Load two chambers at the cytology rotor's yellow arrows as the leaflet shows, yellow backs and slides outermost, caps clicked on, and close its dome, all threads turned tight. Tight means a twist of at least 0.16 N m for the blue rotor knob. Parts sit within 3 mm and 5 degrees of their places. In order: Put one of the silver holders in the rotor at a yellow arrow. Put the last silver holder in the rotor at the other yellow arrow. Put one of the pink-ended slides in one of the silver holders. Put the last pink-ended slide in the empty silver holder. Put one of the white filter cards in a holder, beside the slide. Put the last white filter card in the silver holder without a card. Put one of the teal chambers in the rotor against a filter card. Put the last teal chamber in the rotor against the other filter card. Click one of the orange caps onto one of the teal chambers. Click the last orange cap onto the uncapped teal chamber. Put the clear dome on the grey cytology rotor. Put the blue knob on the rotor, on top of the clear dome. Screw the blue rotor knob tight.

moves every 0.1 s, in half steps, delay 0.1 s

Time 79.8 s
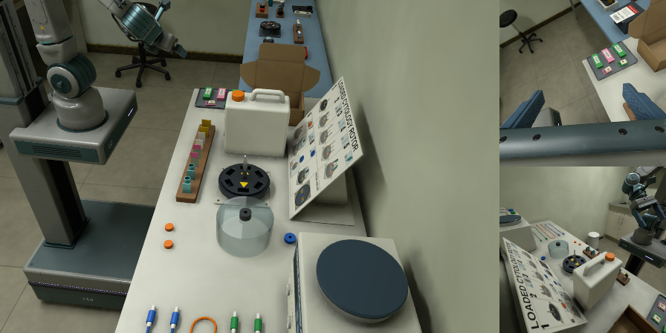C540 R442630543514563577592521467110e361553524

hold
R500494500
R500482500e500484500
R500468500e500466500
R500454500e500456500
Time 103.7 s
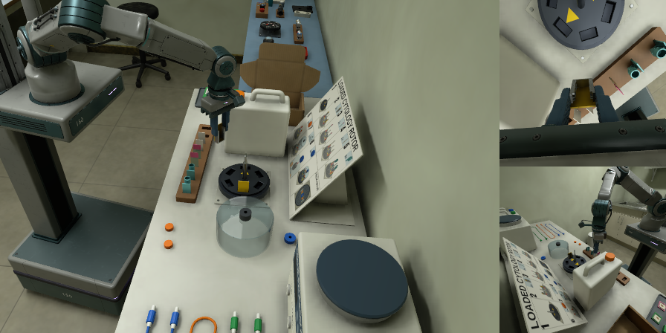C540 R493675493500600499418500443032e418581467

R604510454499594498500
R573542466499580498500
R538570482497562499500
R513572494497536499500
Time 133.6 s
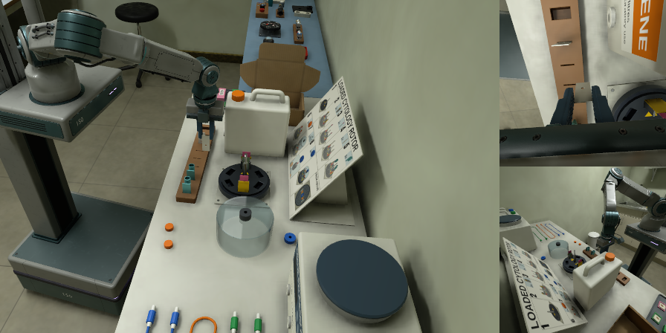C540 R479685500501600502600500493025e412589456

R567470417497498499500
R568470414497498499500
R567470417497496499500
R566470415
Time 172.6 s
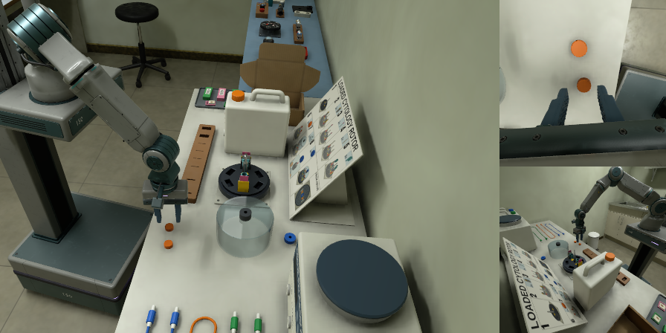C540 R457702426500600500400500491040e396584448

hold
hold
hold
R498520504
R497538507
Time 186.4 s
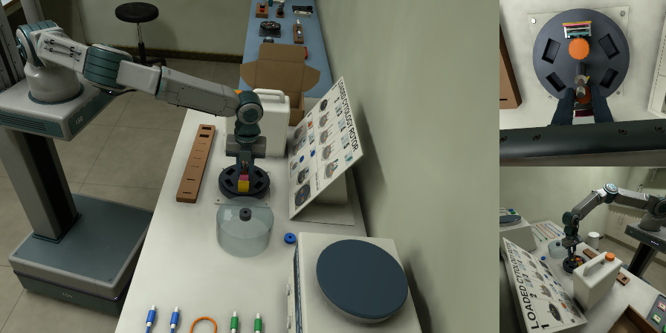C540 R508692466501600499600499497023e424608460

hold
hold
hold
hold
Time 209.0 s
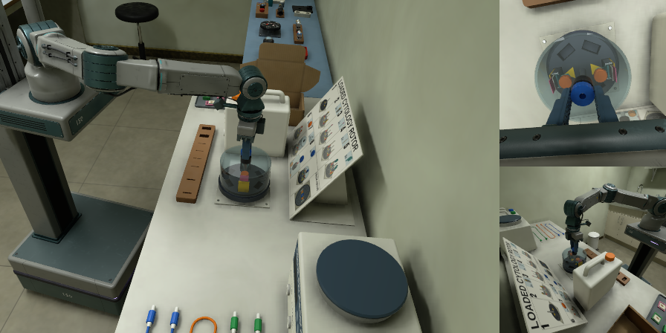C540 R508677473500600499519501598031e422608459

R496500501500612500500
R497500502501618502500
R497500502501620502500
R497500502500620500500e502490503
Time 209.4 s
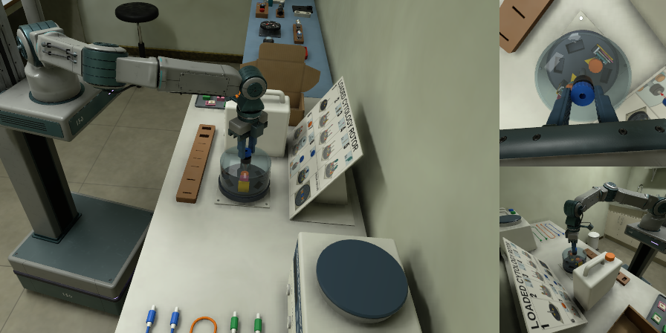C540 R508677472500600499584500555031e423604460

R498500504500618500500
R498500504500618500500
R498500504500618500500
R499500503500618500500
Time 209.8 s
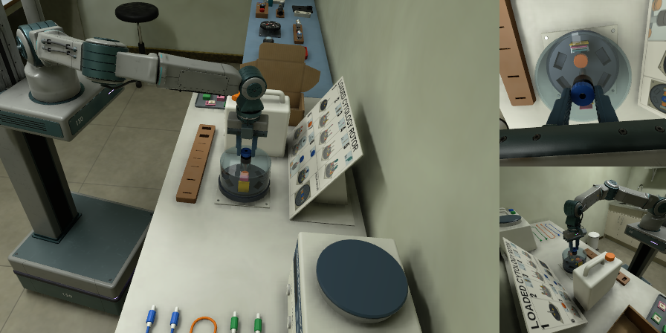C540 R508677472500600499596500473031e423602461

R499500503500618500500
R501500502500616500500
R501500502500616500500
R501500502500618500500
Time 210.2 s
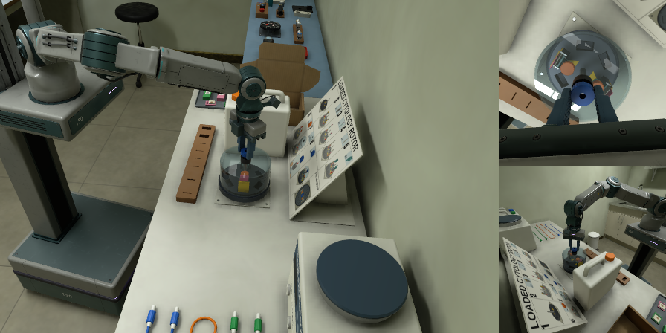C540 R507677472500600499544499410031e423598463

R503500501498618501500e502488511
R503500501498618501500
R502500499499618498500
R503500498497616499500
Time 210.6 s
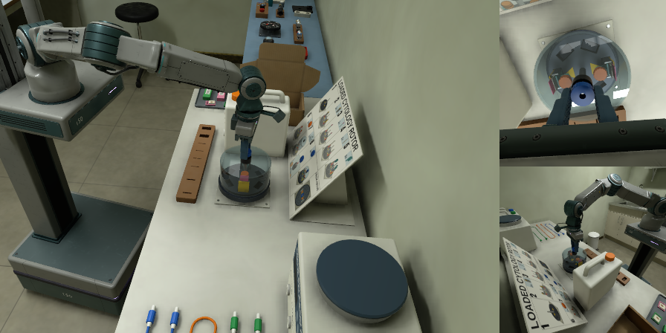C540 R507677473499600499461499408031e424594465

R503500498497616499500
R502500496497618499500
R502500496497618499500
R501500497498618501500
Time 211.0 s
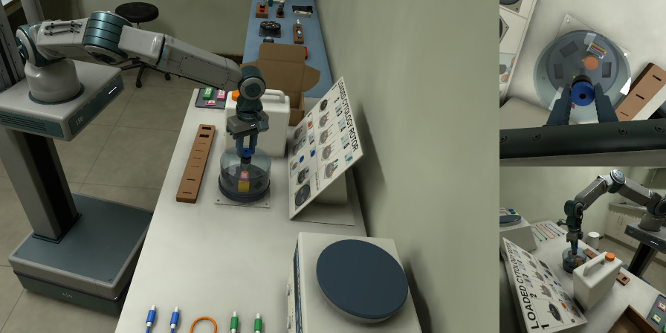C540 R508677473500600500405500468031e425590469

R499500496498618501500
R499500496498618501500
R499500496498616501500
R497500495498618501500
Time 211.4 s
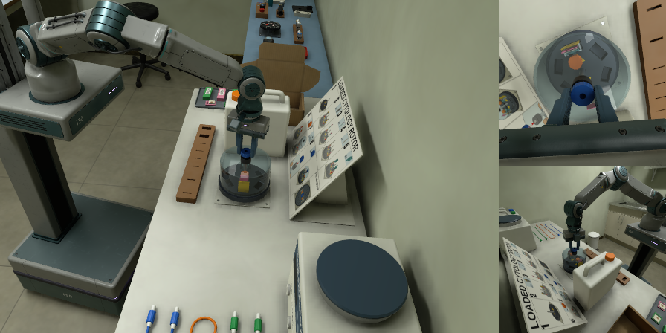C540 R508677473500600500413500550031e427586474

R497500495498618501500
R496500498498610501500
R496500498498570501500
hold
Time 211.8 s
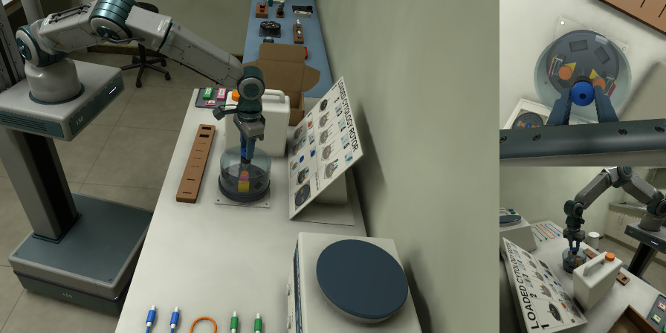C540 R508677473501600499475501597031e428583478

hold
hold
R493500497499500503510
R491500497499492503508
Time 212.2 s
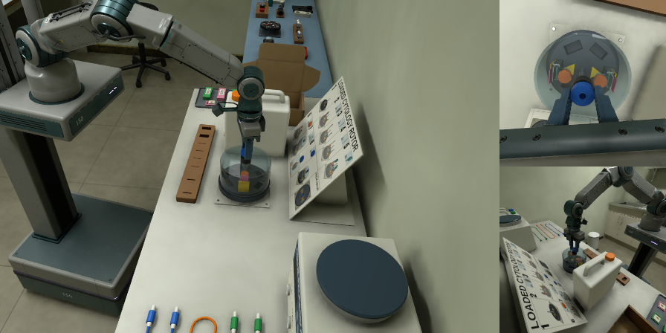C540 R508677473500600499480501598036e428583478

R493500497500450500500
R497500499500406500500
R500500500500384500500
R503500501500380500500
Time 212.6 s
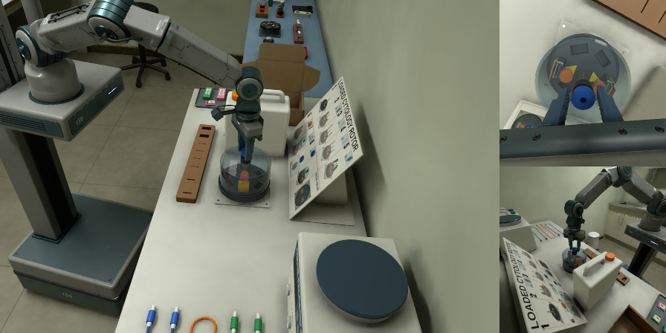C540 R507677472500600499440500580039e426585474

R500500500500378500500
R500500500500378500500
R500500500500378500500
R500500500500378500500
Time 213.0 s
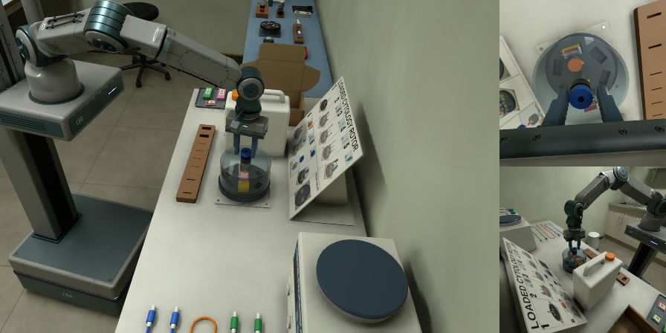C540 R507677472500600499400500504039e425589470

R500500500500380500500e493526476
R500500500500380500500
R500500500501378502500
R498500501501378502500
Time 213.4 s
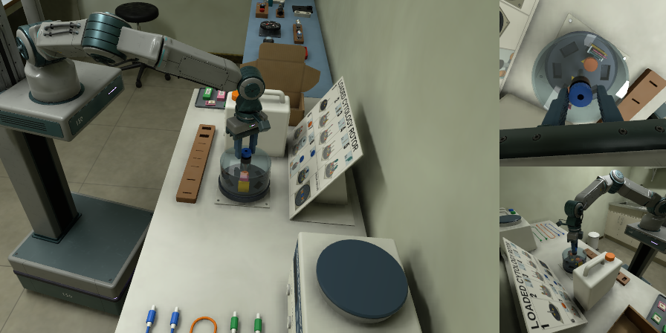C540 R507677472500600499433499426039e424594466

R498500501500378500500
R500500500502380499500
R500500500500380500500
R500500500500378500500
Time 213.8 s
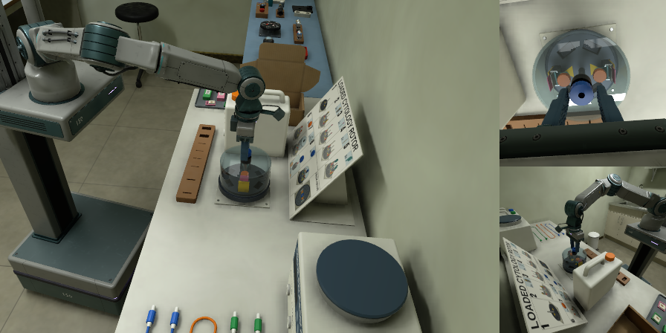C540 R507677472500600499514499401039e423598463

R500500500501378502500
R500500500501378502500
R500500500500378500500
R498500501500378500500
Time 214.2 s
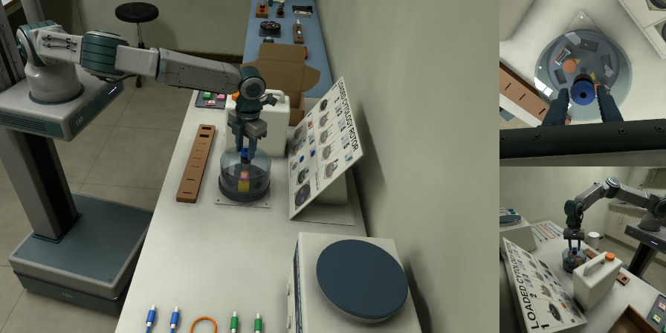C540 R507678473500600499585500448039e423601461

R500500500503380501500
R500502500501380502500
R500500500500378500500
R500498500500378500500
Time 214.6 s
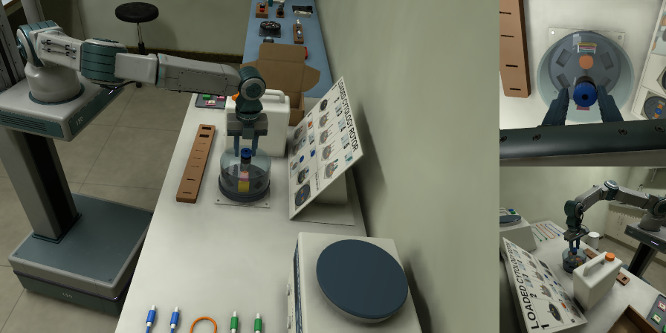C540 R507678472500600499595501532039e422604459

R500500500500380500500e500520493
R500500500500380500500
R500500500501378502500
R500500500501386502500
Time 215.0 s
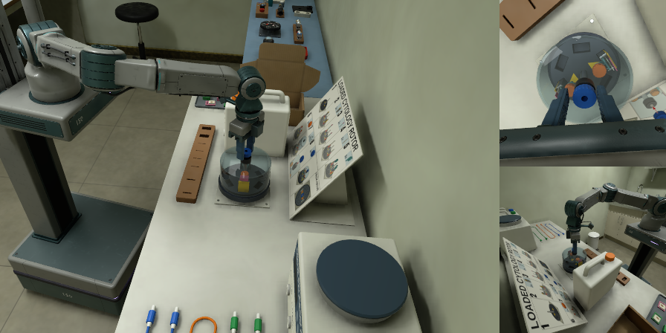C540 R507677472500600499536501593039e422608458

R501500502500426500500
hold
hold
hold
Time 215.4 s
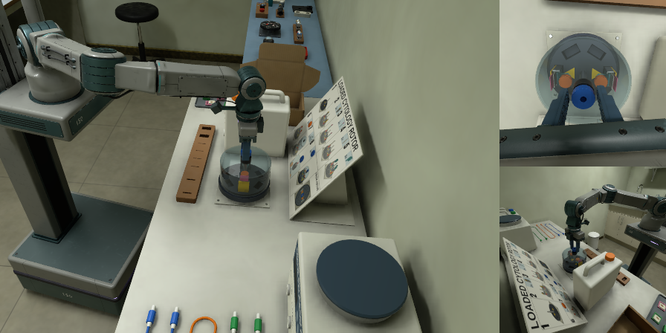C540 R507677473500600499493501600039e422608458

R503500501500500500461
R503500501500508500500
R503500501500548500500
R503502501500594500500
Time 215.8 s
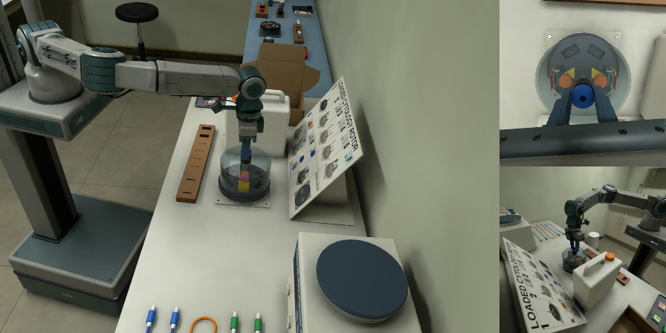C540 R507677473500600499506501600030e422608458

R503502501500618500500e502496503
R503502498500622500500
R503502498499622498500
R502502496499622498500
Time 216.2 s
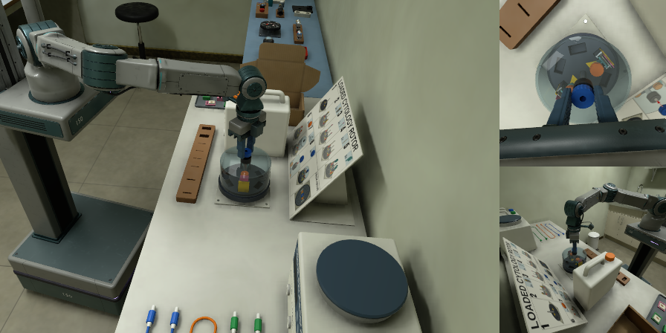C540 R508677473500600499579501561030e423606459

R502502496499622498500
R501502497498624501500
R499502496498624501500
R499502496497622499500e501488504
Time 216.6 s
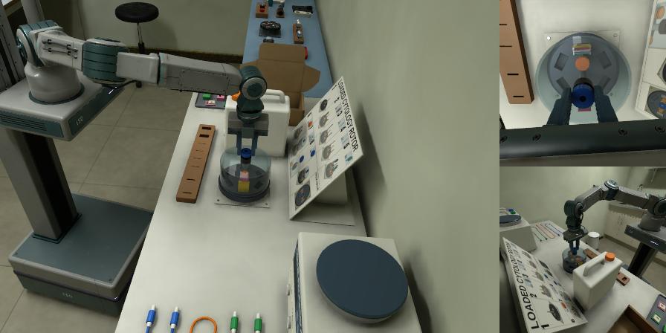C540 R508677473500600500598500478030e423603461

R498502497498622501500
R498502497498622501500
R496502498498622501500
R496502498498622501500
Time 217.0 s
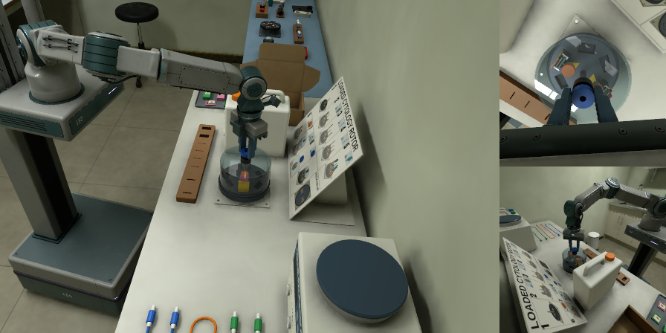C540 R508677473500600500546499411030e423600462

R496502498498624501500
R494502499498624501500
R494502499498622501500
R496502501498622501500
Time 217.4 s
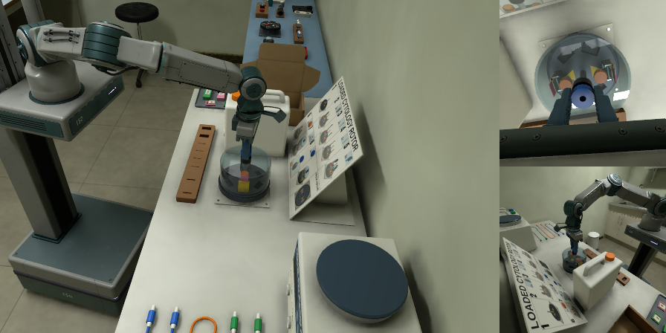C540 R508677473501600499461500408030e424595465

R496502501499622503500
R496502501499622503500
R497502502498622501500e504486514
R497502502498622501500
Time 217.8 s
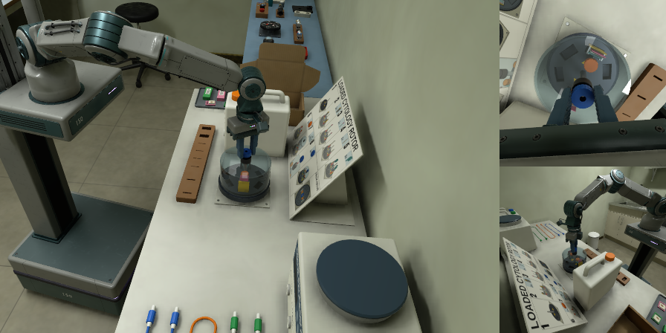C540 R508678472501600499404500471030e425591468

R498502504501620502500
R498502504501620502500
R499502503500622500500
R499502503500622500500
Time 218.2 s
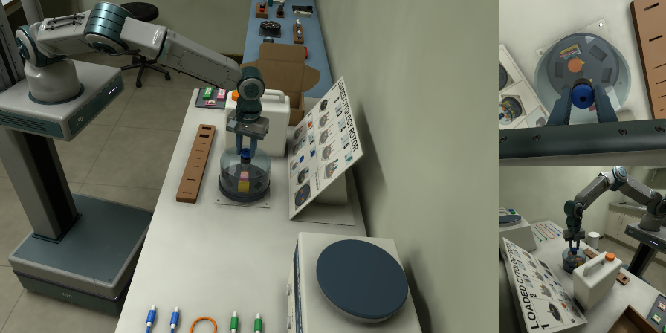C540 R508678472500600499417501555030e426587472

R501502502500620500500
R501502502500612500500
R503502501500572500500
R503502501500528500500
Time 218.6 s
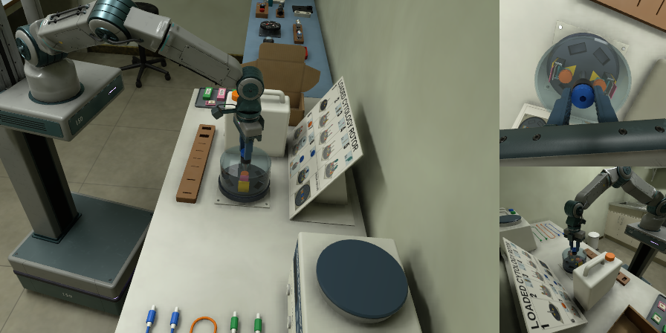C540 R507678473500600499475501597030e427584477

R503502501500506500500
hold
hold
R506502501500498500510
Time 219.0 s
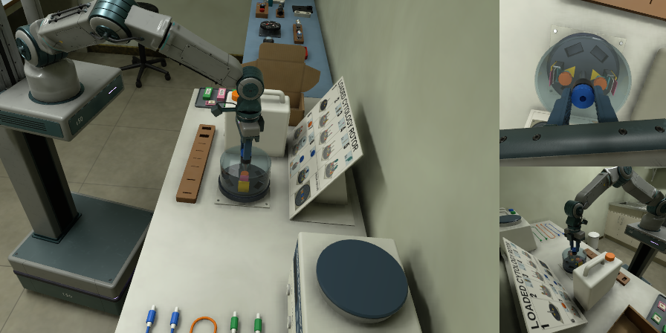C540 R507678473500600499478501598030e428584477

R506502501500490500509
R506502501500450500500
R502500499500406500500
R499498498501384502500
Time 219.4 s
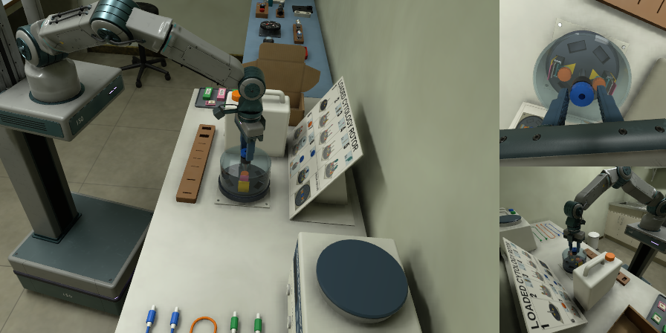C540 R508678473500600499447501585039e427586475

R499500498501378502500
R500500500500378500500
R500500500500378500500
R500500500500380500500
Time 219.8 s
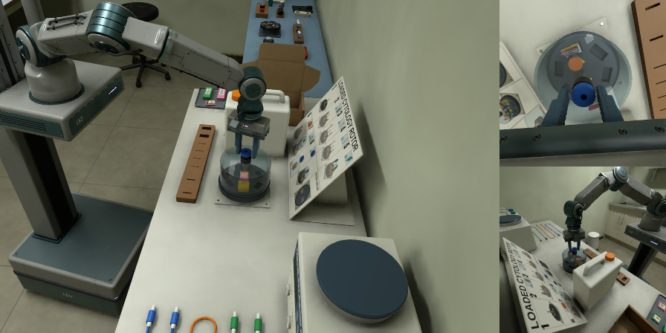C540 R508678473500600499401500513039e426589471

R500500500501380502500
R500500500501378502500
R500500500502378499500
R500500500502378499500
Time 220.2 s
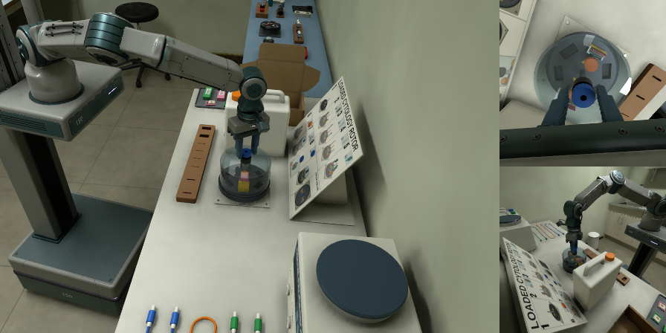C540 R508678473500600499427499432039e425594467

R499500498500380500500
R500500500500380500500
R501500502501378502500
R500500500501378502500
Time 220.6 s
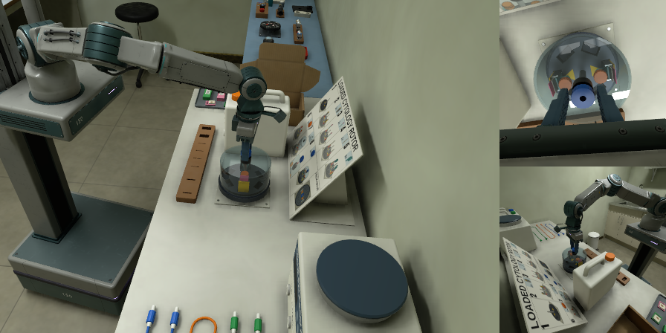C540 R508678473500600499506499400039e424597464

R500500500500378500500
R500500500502378499500
R498500501502380499500
R500502500500380500500e497524488
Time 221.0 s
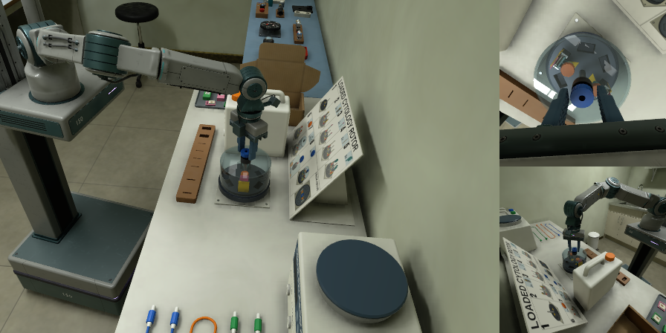C540 R508678473500600499580499440039e423601462

R500500500500378500500
R500500500501378502500
R500498500501378502500
R500500500500378500500
